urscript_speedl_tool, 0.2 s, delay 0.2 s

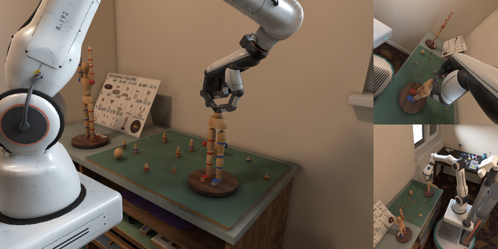R 100 183 758, -4 100 3, -71 -5 70, 0, tips 24 55 155, 27 76 157, 9 63 92, -15 60 82, -31 59 74. Base. Camera 435, 1 29 96, 100 -4 0

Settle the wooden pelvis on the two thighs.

speedl(in_tool([0.002, -0.003, 0.013, 0.00, 0.00, 0.00]), a=5)
rq_move(255)
set_thumb([0.000, 0.000, 0.000])
set_index([0.000, 0.000, 0.000])
set_middle([0.000, 0.000, 0.000])
set_ring([0.000, 0.000, 0.000])
set_little([0.000, 0.000, 0.000])
set_base([0.000, 0.000, 0.00])
